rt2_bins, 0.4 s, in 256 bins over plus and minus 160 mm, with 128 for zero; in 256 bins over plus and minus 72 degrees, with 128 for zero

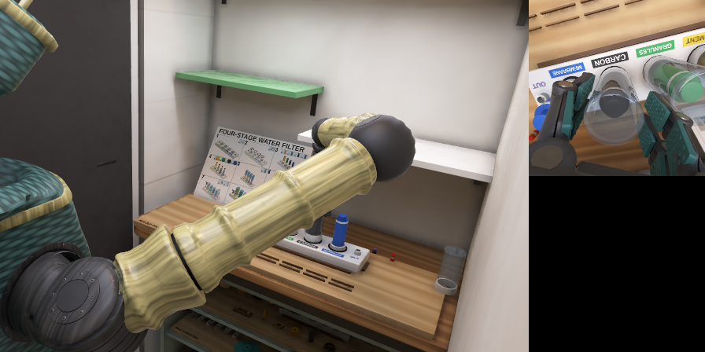R 848 -319 983, 0 0 -100, 57 82 1, 63. Base. Camera -314 -626 1479, 87 36 -33, 41 -91 9

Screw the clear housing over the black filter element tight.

0 128 128 128 128 128 128 151 128 128 128
